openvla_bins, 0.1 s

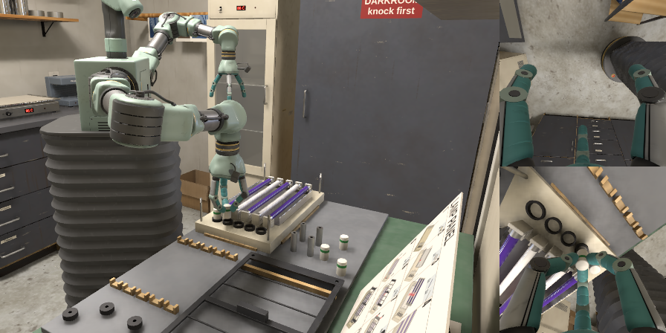R -61 106 1035, -3 95 31, -97 -10 23, 14, tips 0 -16 145, 12 7 145, -13 7 146. L -92 -305 1663, -2 95 30, 10 30 -95, 142, tips 0 82 147, 71 -41 147, -71 -41 147. Base. Camera 1359, 2 -95 -30

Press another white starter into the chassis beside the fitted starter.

129 130 128 134 130 123 20 128 128 128 128 128 128 128 128 128 128 128 128 128 128 128 255 128 128 128 128 128 128 128 128 128 128 128 128
